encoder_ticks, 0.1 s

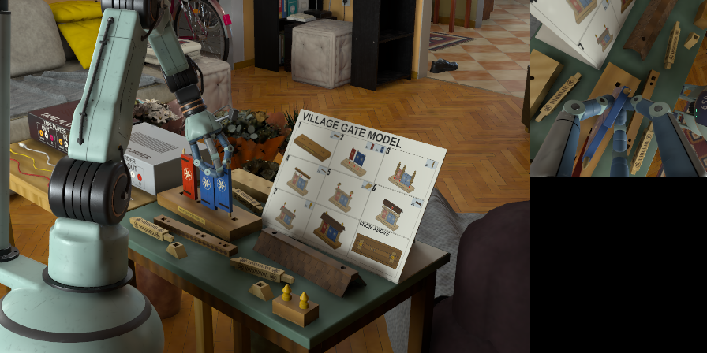R joints -22 19 106 -33 62 -125, 417 58 145, -1 -46 -89, -98 20 -9, 9, tips 0 -16 147, 9 7 145, -8 7 144. Torso joints 210. Base. Camera -877 -978 812, 76 53 -38, 57 -82 -1
1799,2269,3248,1672,2750,624,9,0,-16,147,9,7,145,-8,7,144,210,0,0,2048

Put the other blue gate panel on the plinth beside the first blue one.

1800,2274,3251,1669,2743,628,0,0,-8,143,4,3,142,-4,3,142,210,0,0,2048
